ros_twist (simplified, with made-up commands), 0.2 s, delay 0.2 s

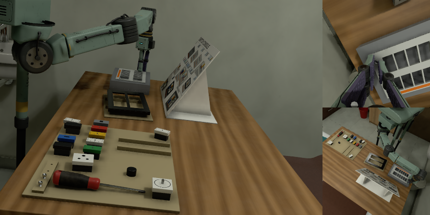R 409 639 68, 0 0 -100, -8 -100 0, 7. Base. Camera 939 -1144 454, -21 93 -29, 95 26 14

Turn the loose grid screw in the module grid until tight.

twist: {linear: {x: 0.009, y: 0.008, z: 0.000}, angular: {x: -0.01, y: 0.01, z: -2.00}}
gripper: {position: 0.000}
cmd_vel: {linear: {x: 0.000, y: 0.000}, angular: {z: 0.00}}
